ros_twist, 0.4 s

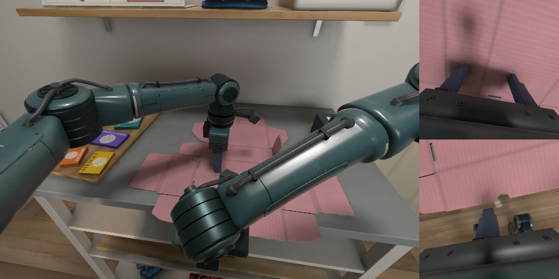R 311 30 825, 38 -2 -93, -1 -100 2, 0. L 550 44 835, 0 0 -100, -100 2 0, 80. Base. Head 8 36. Camera 114 12 1217, 80 11 -59, 14 -99 0

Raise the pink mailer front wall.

right_twist: {linear: {x: 0.042, y: 0.006, z: 0.031}, angular: {x: 0.01, y: -0.01, z: 0.00}}
right_gripper: {position: 0.000}
left_twist: {linear: {x: 0.000, y: 0.000, z: 0.000}, angular: {x: 0.00, y: 0.00, z: 0.00}}
left_gripper: {position: 0.080}
cmd_vel: {linear: {x: 0.000, y: 0.000}, angular: {z: 0.000}}
head: {pan: 0.00, tilt: 0.00}
